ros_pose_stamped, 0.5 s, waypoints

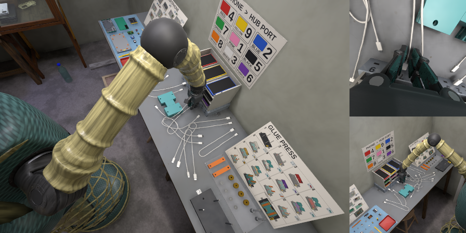R 783 -318 34, 8 -4 -100, 42 91 0, 15. Base. Camera 191 -501 943, 44 21 -87, 59 -80 10
pose: {position: {x: 0.7831, y: -0.3184, z: 0.0341}, orientation: {x: 0.217, y: 0.975, z: -0.011, w: 0.043}}
gripper: {position: 0.0151}
base: {forward: 0.0000, left: 0.0000, turn_left: 0.000}

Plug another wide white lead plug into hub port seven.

pose: {position: {x: 0.7925, y: -0.3230, z: 0.0340}, orientation: {x: 0.217, y: 0.975, z: -0.013, w: 0.047}}
gripper: {position: 0.0000}
base: {forward: 0.0001, left: 0.0000, turn_left: 0.000}
